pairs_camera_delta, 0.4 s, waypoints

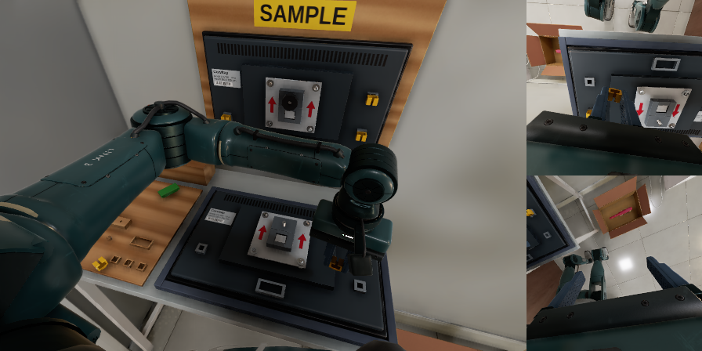R 409 137 167, 0 76 66, 91 26 -31, 110. L 134 156 453, -1 76 65, -91 -28 32, 21. Base. Head 24 41. Camera 530, 0 -75 -66

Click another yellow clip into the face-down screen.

R: position x=+0 y=+0 z=+0 rotation rx=+0.0 ry=+0.0 rz=+0.1 | L: position x=+57 y=+23 z=+8 rotation rx=+0.3 ry=-7.7 rz=-6.9 grip=-9
